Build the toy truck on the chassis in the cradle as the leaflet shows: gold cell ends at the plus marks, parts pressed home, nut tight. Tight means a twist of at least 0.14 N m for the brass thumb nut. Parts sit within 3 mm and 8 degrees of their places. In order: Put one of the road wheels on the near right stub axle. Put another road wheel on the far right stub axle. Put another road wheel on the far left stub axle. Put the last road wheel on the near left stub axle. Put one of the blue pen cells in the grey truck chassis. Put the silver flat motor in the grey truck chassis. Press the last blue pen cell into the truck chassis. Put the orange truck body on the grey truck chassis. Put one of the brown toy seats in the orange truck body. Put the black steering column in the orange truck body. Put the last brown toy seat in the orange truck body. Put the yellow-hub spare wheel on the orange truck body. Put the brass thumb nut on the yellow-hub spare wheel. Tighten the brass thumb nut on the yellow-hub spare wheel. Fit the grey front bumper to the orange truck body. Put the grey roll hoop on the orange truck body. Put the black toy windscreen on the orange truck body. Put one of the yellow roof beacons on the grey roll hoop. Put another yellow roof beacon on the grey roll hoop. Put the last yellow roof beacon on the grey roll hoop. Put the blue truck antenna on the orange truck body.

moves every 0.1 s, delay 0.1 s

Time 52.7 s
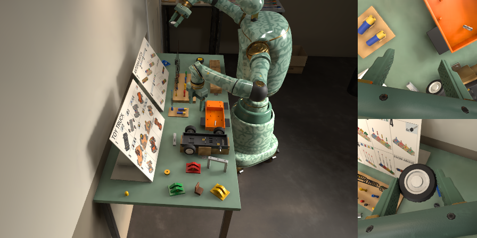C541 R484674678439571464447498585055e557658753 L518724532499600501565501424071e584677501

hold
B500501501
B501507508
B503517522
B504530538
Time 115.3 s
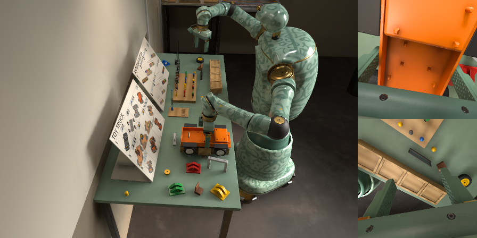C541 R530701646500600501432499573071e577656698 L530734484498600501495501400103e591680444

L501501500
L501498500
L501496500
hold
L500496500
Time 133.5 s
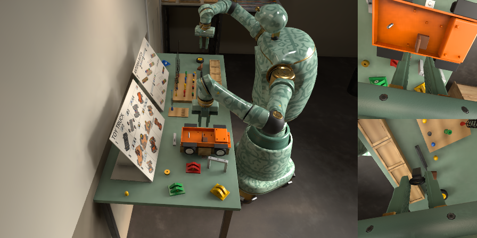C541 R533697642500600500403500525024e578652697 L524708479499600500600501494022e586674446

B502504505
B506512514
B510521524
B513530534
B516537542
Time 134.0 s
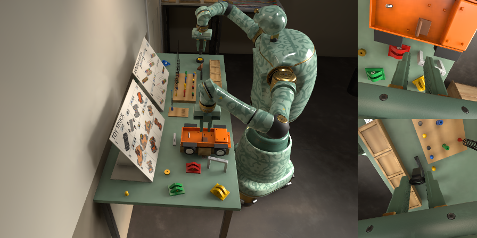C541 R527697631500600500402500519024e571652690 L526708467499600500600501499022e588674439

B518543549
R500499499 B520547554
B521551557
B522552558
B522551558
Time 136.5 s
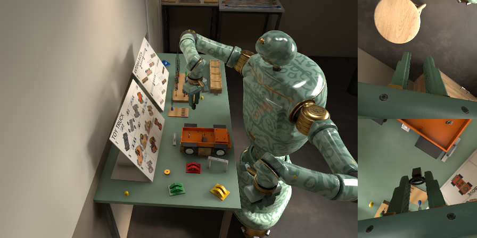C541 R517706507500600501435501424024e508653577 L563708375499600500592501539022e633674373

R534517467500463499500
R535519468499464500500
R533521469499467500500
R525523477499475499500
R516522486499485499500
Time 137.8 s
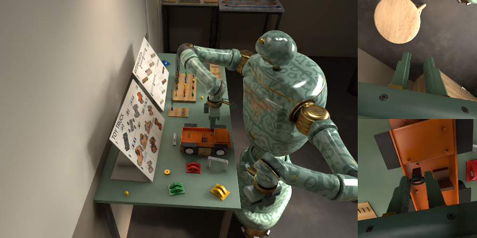C541 R535720490500600500495500400024e505658554 L563708375499600500592501539022e633674373

hold
hold
R500504500501499500500
R499508501
R500510501501500500500
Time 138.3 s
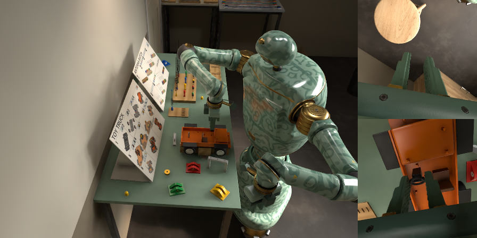C541 R535721490500600501495501400024e505658554 L563708375499600500592501539022e633674373

R500510500
R501510500
R501510500
R501509500
R500507500
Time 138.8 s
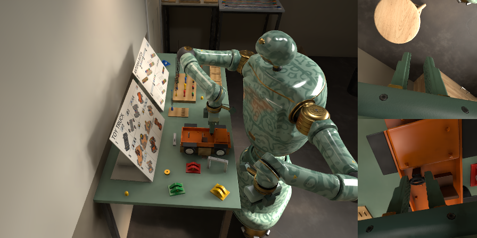C541 R535727490500600502495502400024e505662553 L563708375499600500592501539022e633674373

R500505501
R500505501
R500507500
R500507500
R500509500
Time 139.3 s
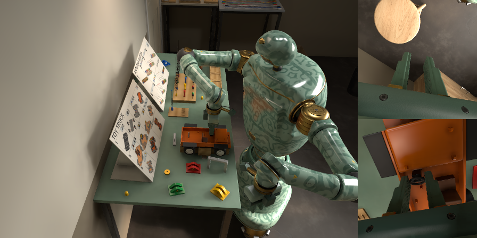C541 R535729490500600502495502400024e505663553 L563708375499600500592501539022e633674373

R500511500
hold
hold
R500505500
R500501501
R500498501
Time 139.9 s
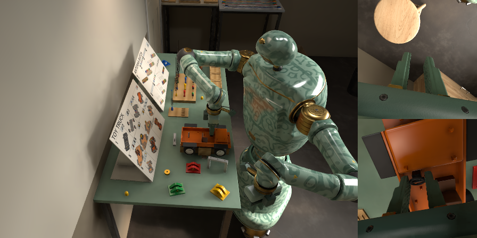C541 R535729490500600502495502400024e505663552 L563708375499600500592501539022e633674373

R500496500
R500496500
hold
hold
R500497500500500500516
hold
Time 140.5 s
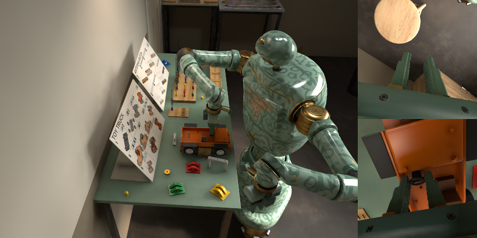C541 R535729490501600502495502400024e505663552 L563708375499600500592501539022e633674373

hold
hold
hold
R501500501
hold
hold
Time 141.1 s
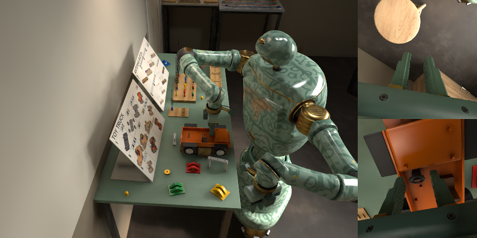C541 R535728490501600502495502400040e505663553 L563708375499600500592501539022e633674373

hold
hold
hold
R501500501
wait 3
R500482500 L501482502500500500503
R500465501 L501466506
R496459506500503500500 L503459514
R491462511500505500500 L504462521500501500500
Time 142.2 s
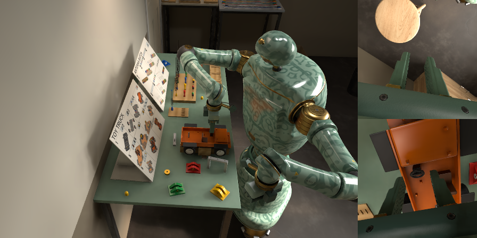C541 R535721490501600502495502400040e505658553 L563701376499600500592501539025e631672373

R487461514500507500500e503488512 L504466528500502500500e499470503
R483459518500508500500e506480525 L506474540500503500500e505461507
R480457522500510500500e509474530 L509482552500504500500e507459509
R478453525500512501500 L507489560500505500500e498465509
R477453526501512500500 L499497562501506500500e486472508
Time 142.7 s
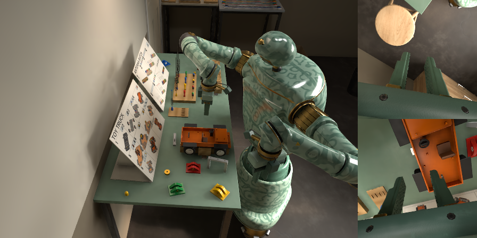C541 R527700498501600501482502402040e508647566 L565686393498600499593502536025e632656375

R474452525501513500500 L485500560501507499500
R474452525501513500500 L473500557501507500500
R475452526501512500500 L461500551501507500500
R476452526501512501500 L454504544501506500500
R477455524501511501500 L452516537502505501500
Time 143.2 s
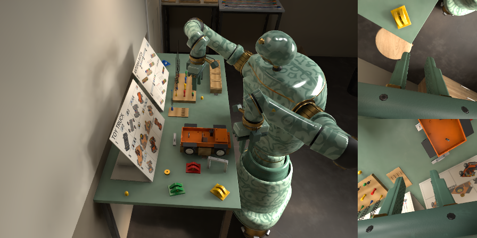C541 R514675511502600501460502408040e516635580 L556685423499600498597501525025e614642382

R479460522501510501500 L455528531502505501500
R483467518501507500500 L467541522
R487475513501505500500 L479548515
R493485507 L489544508501501502500
R498494502500501501500 L495534504
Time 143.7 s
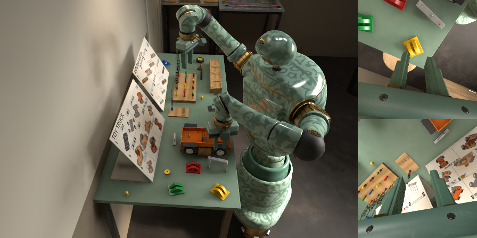C541 R504655522502600501447502415040e525626584 L537701437500600499598500519025e590646389

L499520503
hold
hold
L500499500
hold
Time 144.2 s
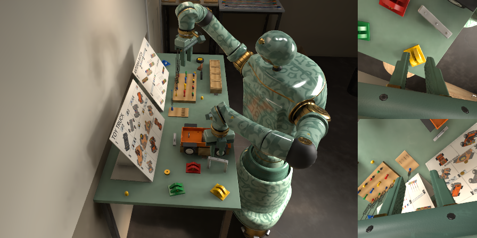C541 R504654522501600501446502416040e525625584 L535711438499600500598501518025e588652388

hold
R500500500 L501500500
L501500499
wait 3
B500499500
B498495498
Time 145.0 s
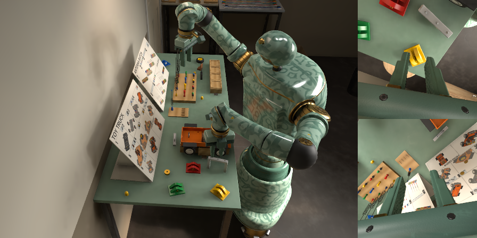C541 R503654522501600501446502416040e525625584 L535711437499600500598501518025e588652387

B496490494
B495484491
B493479488
B491474485
L501499501 B489469482
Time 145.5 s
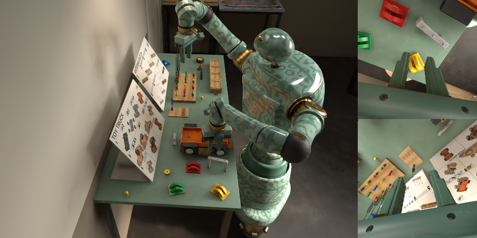C541 R503654534501600501443502418040e527625597 L532711448499600500599501515025e583652399

B487464480
B485459478
B484455476
B483453473
B482450472
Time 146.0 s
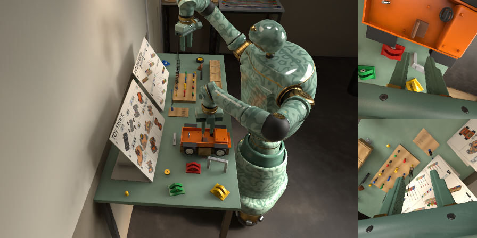C541 R504654562501600501438502422040e532625621 L527711474499600500600501508025e575652419

B481448471
B480446470
B480445469
B480444469
B480445469
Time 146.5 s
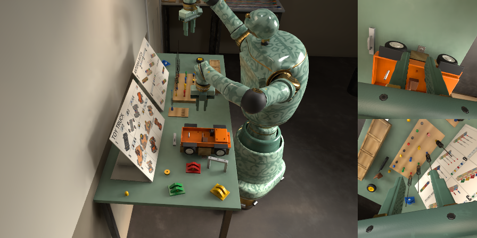C541 R510654608502600501429502430040e546625668 L523711519499600500600501497025e563652463

B480445469
B480447470
B481448471
B482451472
B483454474
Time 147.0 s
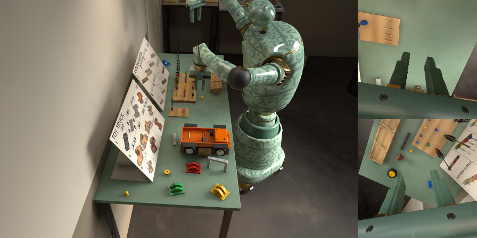C541 R520654647502600501422502437040e560625699 L523711557499600500599501487025e558652493

B484457476
B486461479
B488465481
B490470483
B491475486
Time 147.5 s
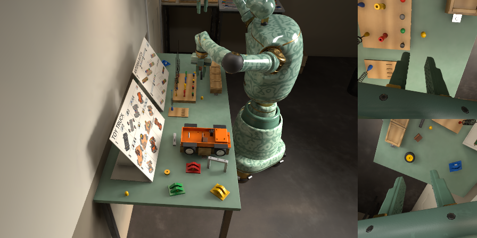C541 R531654679502600501417502444040e575625727 L527711589499600500598501478025e555652522

B493480489
B495485492
B497491495
hold
hold
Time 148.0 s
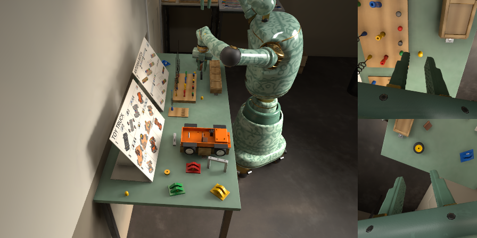C541 R536654693502600500415502447040e582625739 L529711603499600500597501475025e555652535

hold
hold
L501500503
L502504515500501500500
L503508530500502500500
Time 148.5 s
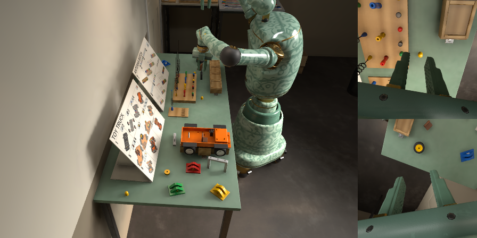C541 R536654693502600501415502447040e583625739 L529711603499600501597501474025e555652535

L503512544500504500500
L504514553500505500500
L505515557500505500500
L506516558501505500500
L505516558501506501500
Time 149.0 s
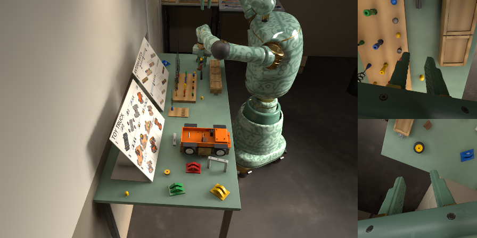C541 R536654693502600501415502447040e583625739 L531718629500600500594500467025e544655561

L505516558501506501500
L505516558501506500500
L505517558501505500500
L505518554501505501500
L504519547501504501500
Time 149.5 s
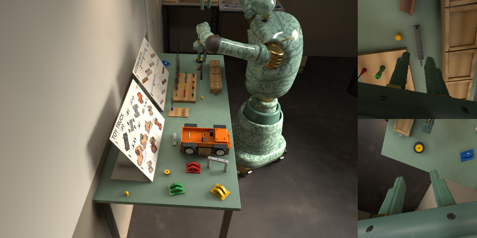C541 R536654693502600501415502447040e583625739 L533726656500600500591500459025e541661585

L503521533501503501500
L502521519
L500513508
hold
L500500500500500500500
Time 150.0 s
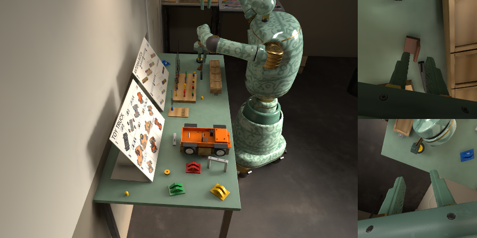C541 R536654693502600501415502447040e582625739 L534736671500600500589500455025e544669600

hold
hold
L500511500501501500500
L501523500
L501527499
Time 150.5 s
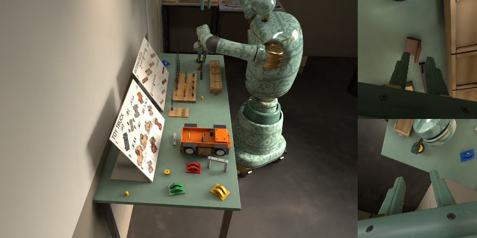C541 R536654693502600501415502447040e583625739 L534738671500600501589500454025e544671600

L501524500
L501515500
hold
hold
hold
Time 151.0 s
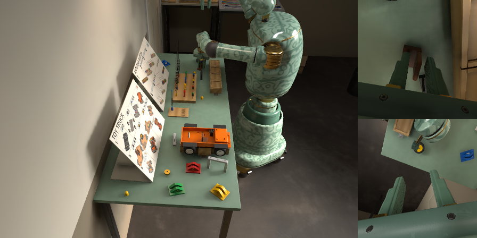C541 R536654693502600501415502447040e583625739 L534748671500600501589500454025e544677601

hold
hold
hold
hold
hold
L501499501500500500475
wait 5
L500482499500495500500
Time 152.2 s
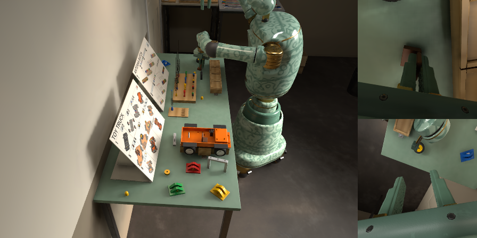C541 R536654693502600501415502447040e583625739 L534747672500600501589500454006e544677601

L500463497500489500500e499471496
L499448491500482500500e500457490
L499444482500476500500
L498449467500472500500
L497460453499471499500
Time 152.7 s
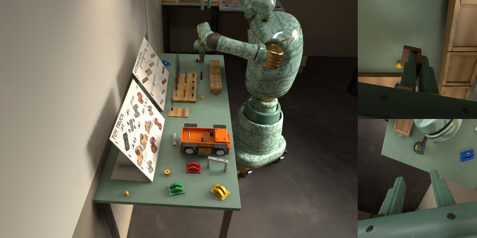C541 R536654693502600501415502447040e583625739 L534728668499600502597501477006e544661596

L496475442499469499500
L496487437499467499500
L497495435500466499500
L497498433500465499500
L497500433499464499500
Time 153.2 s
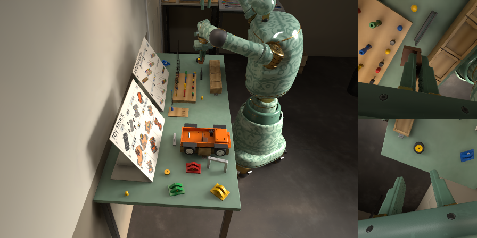C541 R536654693502600501415502447040e583625739 L532717639499600502594501533006e545646569

L496500434499464499500
L496500433499463499500e525490448
L497500433499462499500e529491450
L497499433499462500500
L497499434499462500500e532509448
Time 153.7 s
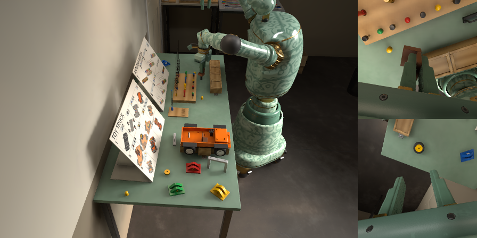C541 R536654693502600501415502447040e582625739 L530717601499600501549499587006e561641535

L497500434500462499500e532522448
L497501433500462499500e533527453
L496501433499462500500e535528458
L496500433498462500500e535528464
L497500434499462499500e533528471
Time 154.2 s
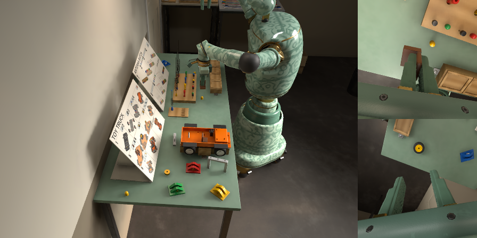C541 R536654693502600501415502447040e583625739 L528717567499600502482498598006e579654511

L497501434499463499500e532526476
L497501433499464500500
L496500433499465500500
L497500433499466500500
L497501433499467500500
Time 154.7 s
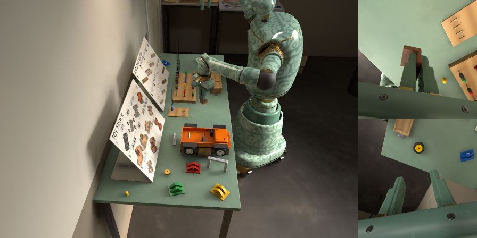C541 R536654692502600501415502447040e582625739 L526716536499600502431498572006e592663503

L497501433499468500500
L497501433499470500500
L497503436498473500500
L497506442498476500500
L499512457499482500500
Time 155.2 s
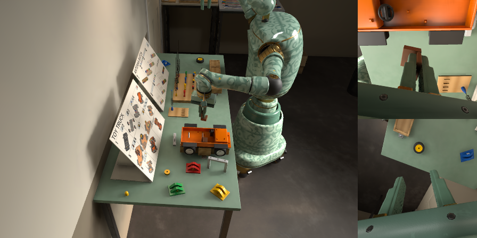C541 R536654692502600501415502447040e583625739 L524717502498600502403498525006e597668500

L500516472499489500500
L500512486499494500500
L500505495499498500500
hold
hold
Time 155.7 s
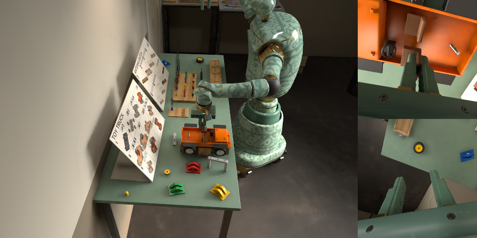C541 R536654692502600501415502447040e583625739 L523723489498600501400498506006e596669501

L503504499499500500500
L504508499498500500500
L503510500
L501510500
L500509500
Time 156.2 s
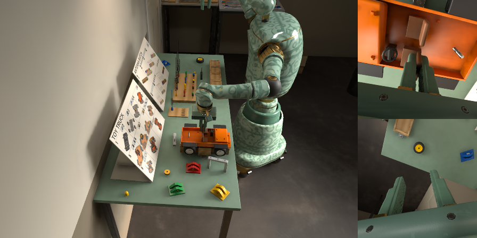C541 R536654693502600501415502447040e583625739 L524726489499600499400499506006e597670500

L500507500
L501505500
L501504500
L501505500
L500507500
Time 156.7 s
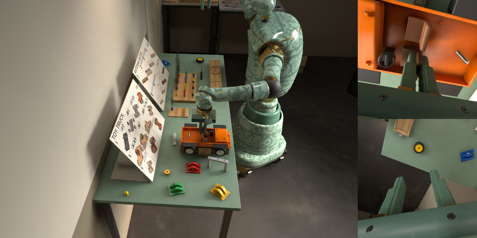C541 R536654693502600501415502447040e583625739 L524729489498600499400498506006e597671500

L500508500
L500510500
hold
hold
L501506500
L501502500
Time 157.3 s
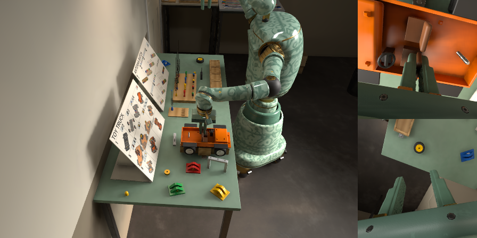C541 R537654693502600501415502447040e582625739 L524730489498600499400498506006e596671500

L501499500
L500497500
hold
hold
L500497500499500500516
hold
